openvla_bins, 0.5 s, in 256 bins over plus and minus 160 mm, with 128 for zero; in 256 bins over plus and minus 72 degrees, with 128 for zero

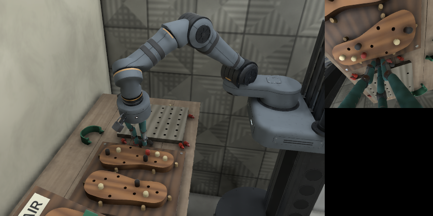R -75 112 938, 7 70 71, -98 19 -10, 20. Camera 648, 0 -84 -54

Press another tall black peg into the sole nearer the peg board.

125 118 109 126 96 109 34
